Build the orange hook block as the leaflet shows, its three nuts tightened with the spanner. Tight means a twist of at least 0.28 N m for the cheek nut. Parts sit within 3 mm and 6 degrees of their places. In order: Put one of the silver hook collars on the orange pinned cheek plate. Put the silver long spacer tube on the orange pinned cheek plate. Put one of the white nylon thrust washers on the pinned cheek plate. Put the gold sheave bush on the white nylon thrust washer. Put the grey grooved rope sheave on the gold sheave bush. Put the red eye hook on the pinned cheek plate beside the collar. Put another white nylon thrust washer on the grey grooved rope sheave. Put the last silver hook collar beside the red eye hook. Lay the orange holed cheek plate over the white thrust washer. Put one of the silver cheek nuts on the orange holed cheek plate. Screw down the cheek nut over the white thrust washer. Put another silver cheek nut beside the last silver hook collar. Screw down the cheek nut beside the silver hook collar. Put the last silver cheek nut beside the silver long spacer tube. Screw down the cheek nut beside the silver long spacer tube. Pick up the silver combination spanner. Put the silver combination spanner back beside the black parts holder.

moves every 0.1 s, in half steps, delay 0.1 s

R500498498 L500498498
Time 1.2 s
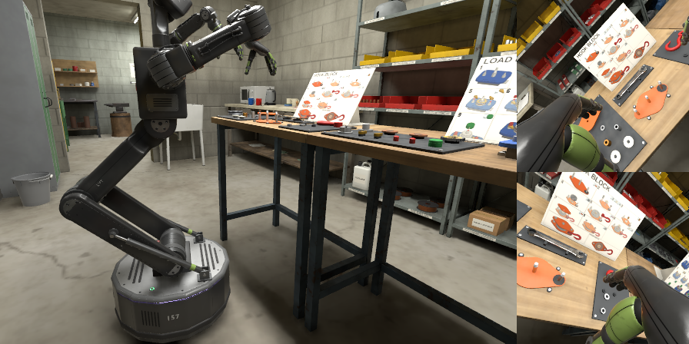C515 R501474581500600501596500527096t515488623i521606624m504606625r487607622l472604602e497443501 L463451641500600500404501473096t515512623i521394624m504394625r487393622l472396602e376438659

R500494498 L500494498
R499484496e500486502 L499484496e500486500
R497470496e500470500 L499468496e498472502
R500456498e500458502 L499456496e500460500
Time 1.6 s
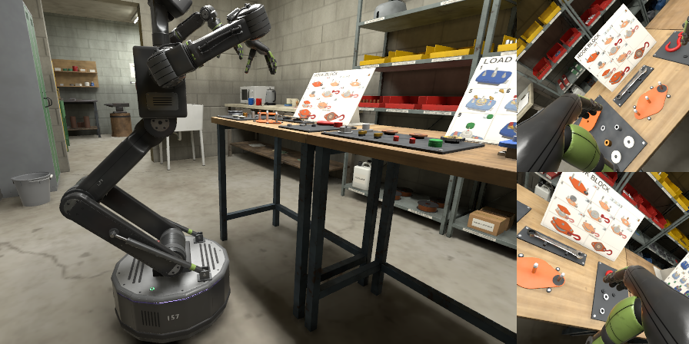C515 R501471581500600500596500527096t515488623i521606624m504606625r487607622l472604602e497442501 L463449641500600500404500473096t515512623i521394624m504394625r487393622l472396602e376437659

R500446498e496452503 L500446498e500454498
R498446498e496452503 L498446498e500454498
R497454496e498456502 L497454496e500458500
R499458496e500460502 L497458496e500462502
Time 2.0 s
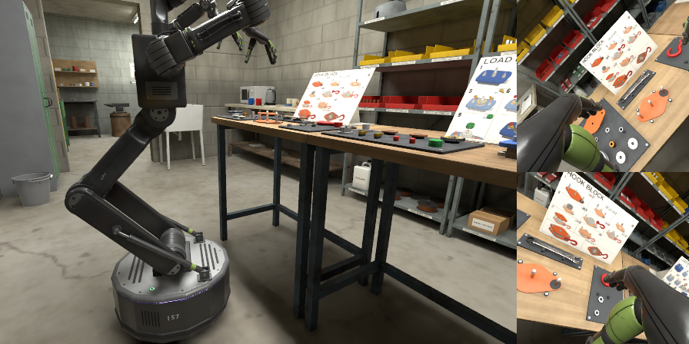C515 R501461581500600500596500527096t515488623i521606624m504606625r487607622l472604602e497433501 L463438641500600500404500473096t515512623i521394624m504394625r487393622l472396602e376427658

R500460498e500460502 L500458498e500462502
R500456498e500458502 L500454498e500460500
R500456498e500458502 L499456496e500460500
R497458496e500458502 L497458496e500460502
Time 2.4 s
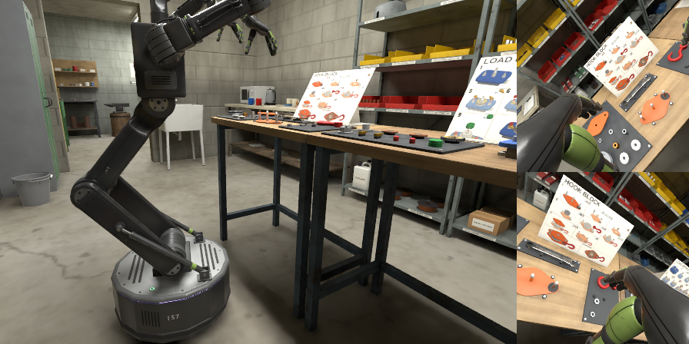C515 R502452581500600500596500527096t515488623i521606624m504606625r487607622l472604602e497424501 L463429641500600500404500473096t515512623i521394624m504394625r487393622l472396602e376418658

R497456496e500458502 L497456496e498460502
R497456496e500458502 L497456496e500460502
R499464496e502462502 L499464496e499464504
R497478496e502472500 L499478496e499476506
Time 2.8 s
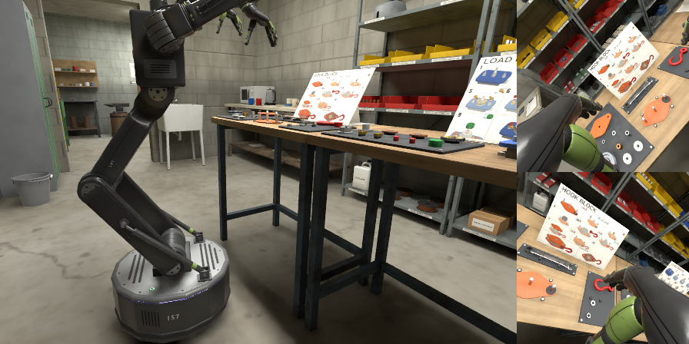C515 R501443581500600500596500527096t515488623i521606624m504606625r487607622l472604602e497415501 L463420641500600500404500473096t515512623i521394624m504394625r487393622l472396602e376409658

hold
R498498498
L496496499
hold
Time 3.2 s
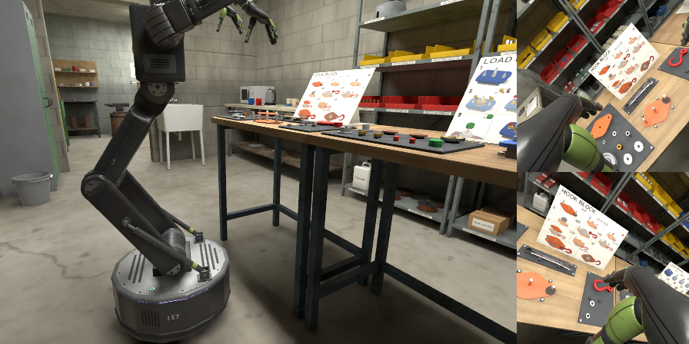C515 R502442581500600500596500527096t515488623i521606624m504606625r487607622l472604602e497411501 L463419641500600500404500473096t515512623i521394624m504394625r487393622l472396602e376406659

hold
B502499502
B509495512
R501498496 B520490528
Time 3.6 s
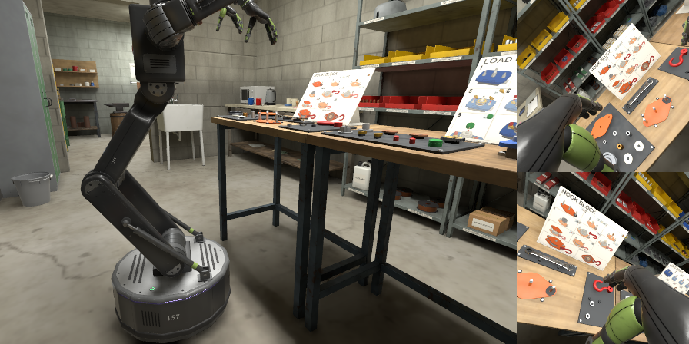C515 R501441581500600500596500527096t515488623i521606624m504606625r487607622l472604602e498411501 L463419641501600500404501472096t515512623i521394624m504394625r487393622l472396602e376406659

L507498495 B531485544
B541480556
B549477565
B552476570
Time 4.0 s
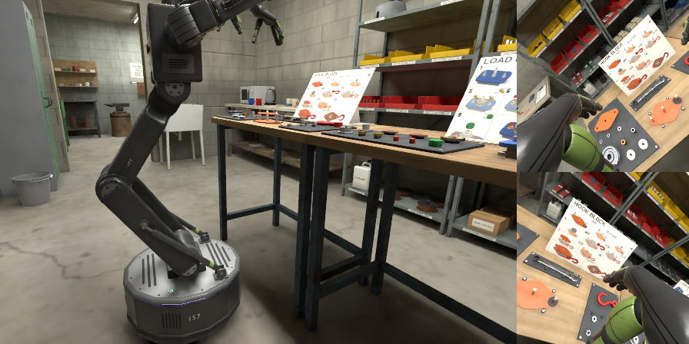C515 R510441592500600501591500541096t515488623i521606624m504606625r487607622l472604602e515411510 L464419646501600500409501459096t515512623i521394624m504394625r487393622l472396602e376405652

B552476571
B549478567
B543480559
B534484546
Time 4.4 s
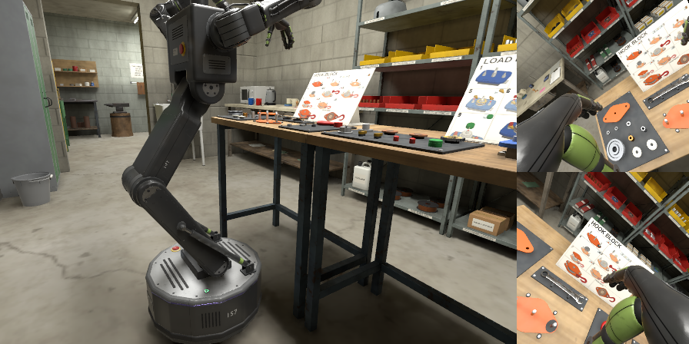C515 R523441610500600500581500558096t515488623i521606624m504606625r487607622l472604602e543411531 L466419654500600500419500441096t515512623i521394624m504394625r487393622l472396602e377406642

B524489532
B512494516
hold
hold
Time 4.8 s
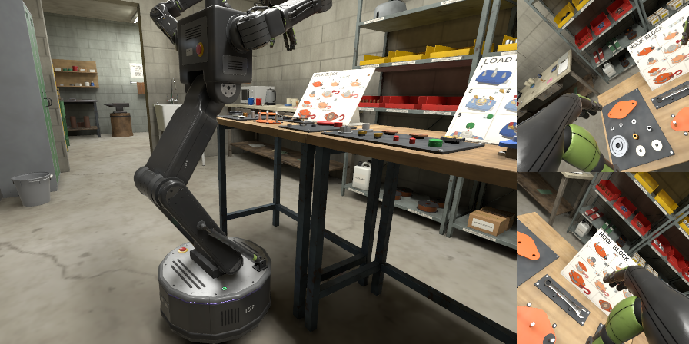C515 R526442618500600500576500565096t515488623i521606624m504606625r487607622l472604602e554411544 L466419657500600500424500435096t515512623i521394624m504394625r487393622l472396602e378406637

hold
hold
hold
hold
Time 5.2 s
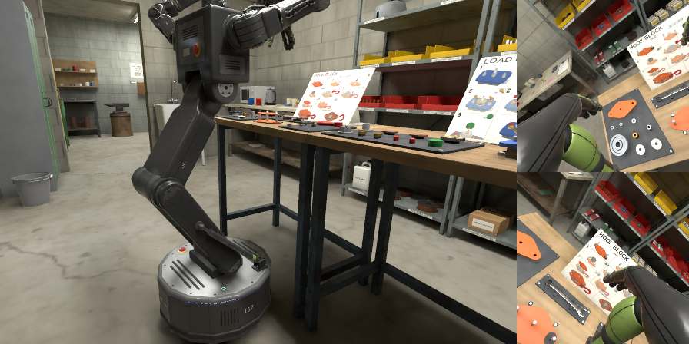C515 R524441618500600500576500565096t515488623i521606624m504606625r487607622l472604602e554411544 L464419656500600500424501435096t515512623i521394624m504394625r487393622l472396602e378406636

hold
hold
hold
hold
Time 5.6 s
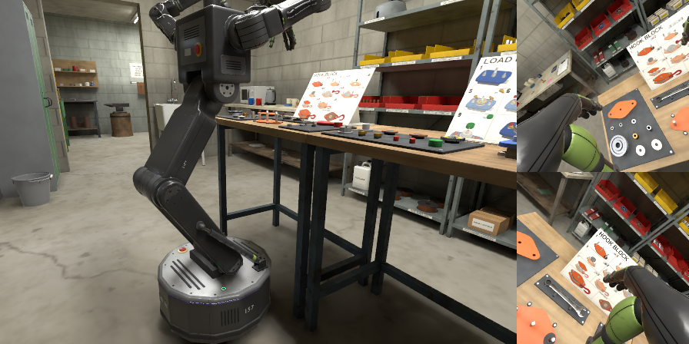C515 R525441618500600500576500565096t515488623i521606624m504606625r487607622l472604602e555411543 L465419657500600500424500435096t515512623i521394624m504394625r487393622l472396602e378406637

L500498498
L499500506500500498500
L494504517497500496500
L486508528495498495500e487522506
